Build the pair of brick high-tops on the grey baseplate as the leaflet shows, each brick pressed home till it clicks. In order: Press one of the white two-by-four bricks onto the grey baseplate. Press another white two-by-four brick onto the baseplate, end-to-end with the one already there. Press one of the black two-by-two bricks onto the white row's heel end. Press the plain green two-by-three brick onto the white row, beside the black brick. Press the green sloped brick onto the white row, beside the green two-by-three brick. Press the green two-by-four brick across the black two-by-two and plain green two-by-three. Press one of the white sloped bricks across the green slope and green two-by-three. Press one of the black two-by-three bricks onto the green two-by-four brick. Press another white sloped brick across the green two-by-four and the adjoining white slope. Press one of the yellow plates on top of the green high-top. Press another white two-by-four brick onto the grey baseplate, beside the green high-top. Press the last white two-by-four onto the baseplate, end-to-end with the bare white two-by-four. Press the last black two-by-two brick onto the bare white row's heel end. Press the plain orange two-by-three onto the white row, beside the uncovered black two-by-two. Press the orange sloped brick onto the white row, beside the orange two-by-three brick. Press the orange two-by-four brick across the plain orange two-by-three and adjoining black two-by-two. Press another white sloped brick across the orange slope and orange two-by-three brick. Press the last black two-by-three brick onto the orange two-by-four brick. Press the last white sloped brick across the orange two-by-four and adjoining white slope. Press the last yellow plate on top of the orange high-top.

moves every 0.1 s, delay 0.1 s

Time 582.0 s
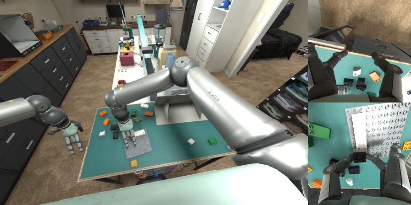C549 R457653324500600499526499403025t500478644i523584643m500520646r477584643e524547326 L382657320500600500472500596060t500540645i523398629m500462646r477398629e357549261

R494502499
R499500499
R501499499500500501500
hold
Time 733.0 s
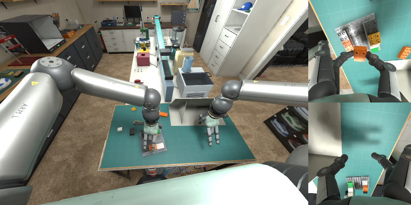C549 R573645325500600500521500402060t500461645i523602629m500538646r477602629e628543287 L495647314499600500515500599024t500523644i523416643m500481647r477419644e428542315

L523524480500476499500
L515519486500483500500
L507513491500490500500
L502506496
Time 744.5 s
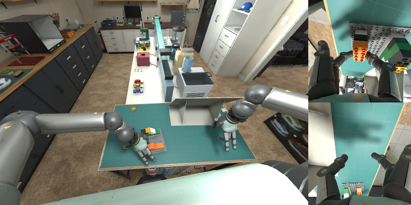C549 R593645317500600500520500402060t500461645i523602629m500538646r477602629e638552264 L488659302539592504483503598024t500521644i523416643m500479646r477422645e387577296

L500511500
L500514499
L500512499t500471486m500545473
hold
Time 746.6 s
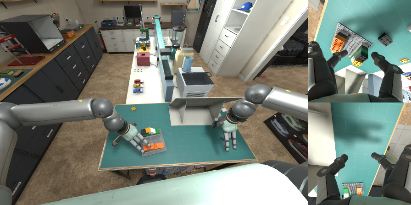C549 R593644317500600500520500402060t500461645i523602629m500538646r477602629e638552264 L469647315523596513431507572060t500539645i523402634m500462647r477399631e381565296

L452511529490461503500i500496496r500497497e491491493
L453514528490461501500e492489494
L456519527491464500500e495498495
L459524525491468499500e496506495
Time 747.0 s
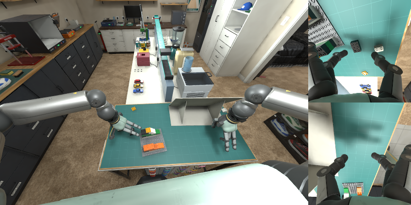C549 R593645317500600500520500402060t500461645i523602629m500538646r477602629e638552264 L448653329512599508402511519060t500539645i523399630m500462647r477400631e377562292

L467522519493474499500
L476516514496481499500
L486510508498488499500
L493504502
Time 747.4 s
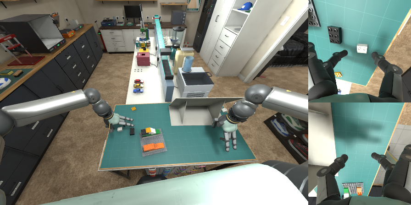C549 R593644317500600500520500402060t500461645i523602629m500538646r477602629e638552264 L436662337512599503402512482060t500539645i523398629m500462647r477400631e376565290

L497500500500499500500
hold
L500500499
L500500499
hold
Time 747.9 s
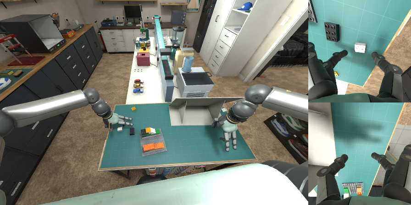C549 R593644317500600500520500402060t500461645i523602629m500538646r477602629e638552264 L435663338512599502403512479060t500539645i523398629m500462647r477400631e375565290

hold
L500504498t500497500m500503500r500498498
L501509498t500495500m500505500
L501513499
L500515499t500495500m500505500
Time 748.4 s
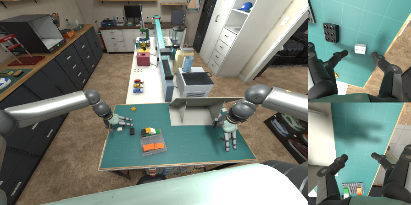C549 R593644317500600500520500402060t500461645i523602629m500538646r477602629e638552264 L435665338512599502403512479056t500538645i523398629m500464647r477400632e376567290

L500512499t500495500m500505500
L500507499t500495500m500505500
L500503498t500495500m500505500
Lt500495500m500505500
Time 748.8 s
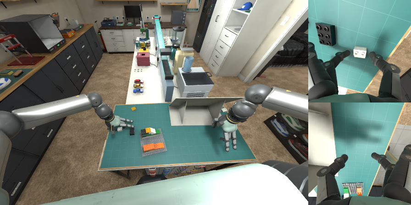C549 R593644317500600500520500402060t500461645i523602629m500538646r477602629e638552264 L435670338512599502403512479046t500533645i523398629m500469647r477401632e377569290

Lt500495500m500505500
Lt500495500m500505500
Lt500495500m500505500
Lt500495500m500505500
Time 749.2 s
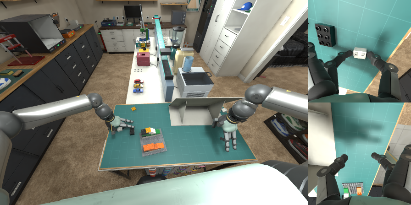C549 R593644317500600500520500402060t500461645i523602629m500538646r477602629e638552264 L436670338512599502403512479035t500528645i523398629m500475647r477401632e377570290

Lt500496500m500505500
L499498499t500500501m500501500
L500490498t500489496i500502502m500518493r500498499
L504481497500503500500t500477491i500505504m500534483r500501501
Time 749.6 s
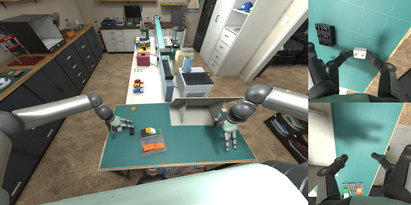C549 R593644317500600500520500402060t500461645i523602629m500538646r477602629e638552264 L435670338512599502403512479029t500525645i523398629m500478647r477401632e377569290

L515472492500511500500t500468484i500506505m500544473r500505504
L527465485500519500500i500506505r500506505
L535461482500524500500t500469484i500506505r500507505e513476517
L539462481500527500500t500469485i500507505m500543474r500506505e519468522
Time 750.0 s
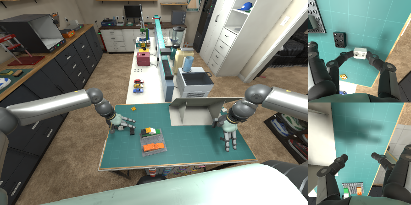C549 R593644317500600500520500402060t500461645i523602629m500538646r477602629e638552264 L442659334512599501401512495024t500523644i523403634m500480645r477404635e378564292

L544468479500530500500i500507505r500505504e526464525
Re500501502 L546476476500532500500i500507504r500506504e532470526
L549482475500534500500i500507504r500504502e541470527
Re500502501 L550489474499535500500i500507504r500501501e547478528
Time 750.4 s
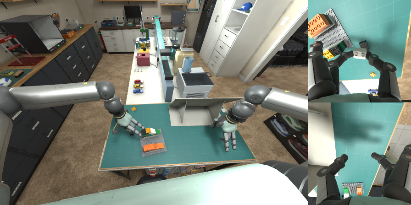C549 R593645317500600500520500402060t500461645i523602629m500538646r477602629e638552264 L461645325511599496409512539024t500522644i523410639m500480646r477410639e388551302

L551498474499536500500i500507504e550490525
L550508474500535500500i500507504
L547513476500533500500
L544517476500531500500
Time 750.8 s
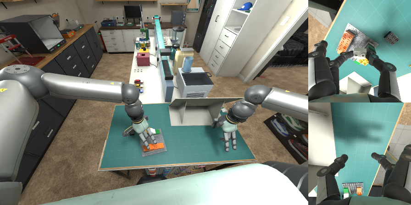C549 R593645317500600500520500402060t500461645i523602629m500538646r477602629e638552264 L483645313507599490442512581024t500522644i523418644m500480646r477413641e410545312

L535515481500524499500
L524513487500517499500
L512509493500510500500
L504505496500504500500
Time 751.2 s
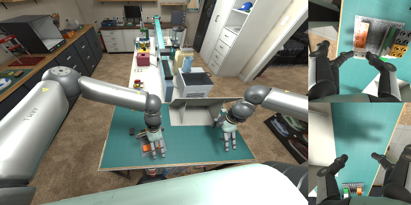C549 R592645317500600500520500402060t500461645i523602629m500538646r477602629e637552264 L498652305502599488477512597024t500522644i523421645m500480646r477412641e429549316

hold
hold
hold
hold
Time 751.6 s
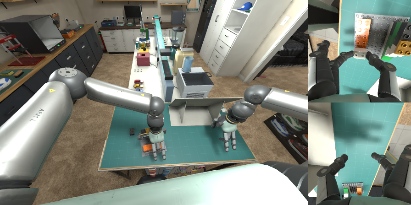C549 R593645317500600500521500402060t500461645i523602629m500538646r477602629e638552264 L500653304502599488480513597024t500522644i523421645m500480646r477412641e432550316

hold
hold
hold
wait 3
L499502498502501500500
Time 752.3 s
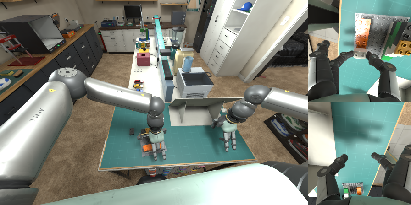C549 R593645317500600500520500402060t500461645i523602629m500538646r477602629e637552264 L500653304502599488480512597024t500522644i523421645m500480646r477412641e432550316

L498506498503501501500
L498511498
L499514499501500500500
L498511498
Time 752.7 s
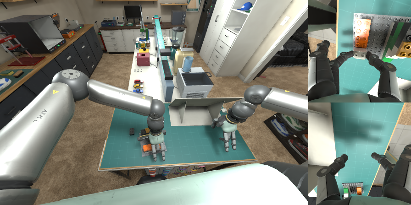C549 R593645317500600500520500402060t500461645i523602629m500538646r477602629e637552264 L499657304501600490481510598024t500522644i523421645m500480646r477412641e433552316

L498506498
L498502500
hold
L499500498
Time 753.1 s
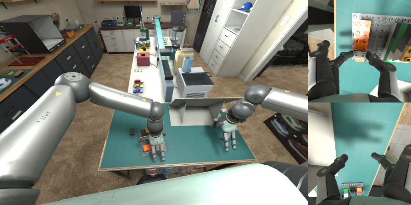C549 R593645317500600500520500402060t500461645i523602629m500538646r477602629e637552264 L499659304501600490481510598024t500522644i523421645m500480646r477412641e433554316

L500500496
L499500496
L498500498
L498500500
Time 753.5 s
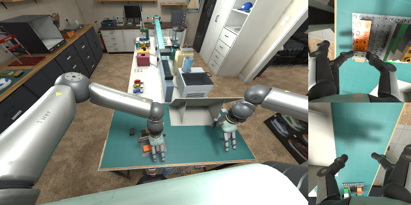C549 R593645317500600500520500402060t500461645i523602629m500538646r477602629e637552264 L499660304501600491481509598024t500522644i523421645m500480646r477412641e433554316

L498500501
L498503501
L499506499
L499507499
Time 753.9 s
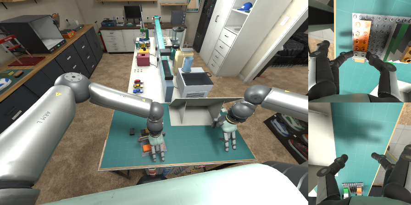C549 R593645317500600501520501402060t500461645i523602629m500538646r477602629e637552265 L499660304501600490481510598024t500522644i523421645m500480645r477412641e433554317

L499508499
L499507499
hold
hold
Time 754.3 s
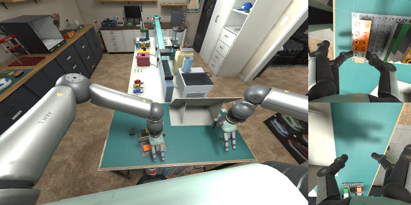C549 R593645318500600500520500402060t500461645i523602629m500538646r477602629e637552265 L499661305501600491481509598024t500522643i523421645m500480645r477412641e433555317

L499504499t500477491m500535483r500499499e502499500
L499502499t500492497m500513496r500499500
L499501499t500501500m500501500
L499500498m500501500r500499499
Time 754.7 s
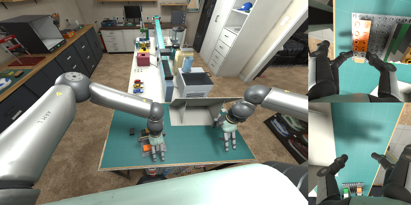C549 R593645318500600500520500402060t500461645i523602629m500538646r477602629e637552265 L499660304501600491481510598025t500522644i523421645m500479646r477413642e433554317

Lt500501500m500501500
Lm500501500r500501501
L499499499t500502500m500498500r500502502
L499496499t500508501i500492496m500493500r500495497
L498490500500502500500t500514501i500486492m500487500r500491494
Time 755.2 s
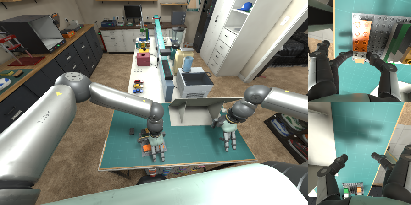C549 R593645317500600500520500402060t500461645i523602629m500538646r477602629e637552264 L499660304501600491481510598029t500524644i523421645m500477646r477412641e433554316

L495482502500506500500t500515501i500486492m500486500r500492495
L486474507501515500500t500510500i500488492r500495496
L477468513502525500500i500490492m500495500r500495496
L471470517502532500500t500502500i500492493r500493494
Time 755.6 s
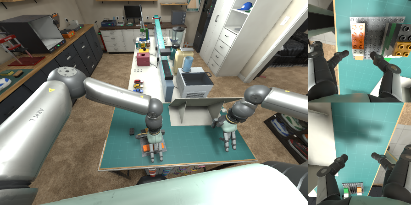C549 R592645317500600500520500402060t500461645i523602629m500538646r477602629e637552264 L496653306500600491493509599056t500537645i523407637m500464646r477406637e430548316

L469477518502534500500i500493494r500493494
L468486519502535499500r500495495
L469495519502535499500e481481492
L468501520502536499500
